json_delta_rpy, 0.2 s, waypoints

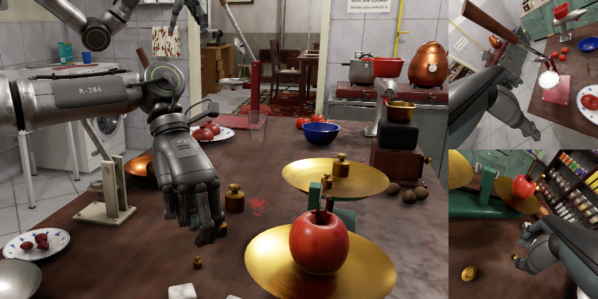R 397 -655 71, 1 0 -100, 2 -100 0, 31, tips 17 31 148, 28 79 150, 8 80 149, -12 48 79, -26 47 71. L 728 265 367, 0 0 -100, -100 0 0, 114, tips 18 13 147, 25 -124 148, 5 -124 149, -15 -125 145, -33 -123 122. Camera 190 -1195 403, 40 86 -32, 90 -43 -1

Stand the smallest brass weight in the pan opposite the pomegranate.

{"right": {"position": {"x": -8.3, "y": 0.3, "z": -17.2}, "rotation": {"roll": 0.0, "pitch": 0.2, "yaw": -0.4}, "thumb": {"thumb_x": 0.0, "thumb_y": -0.2, "thumb_z": 0.0}, "index": {"index_x": 0.0, "index_y": -0.1, "index_z": 0.0}, "middle": {"middle_x": 0.0, "middle_y": -0.5, "middle_z": 0.0}, "little": {"little_x": 0.4, "little_y": 0.1, "little_z": -0.4}}, "left": {"position": {"x": 1.1, "y": 0.4, "z": -0.5}, "rotation": {"roll": 0.0, "pitch": -0.1, "yaw": 0.0}}}
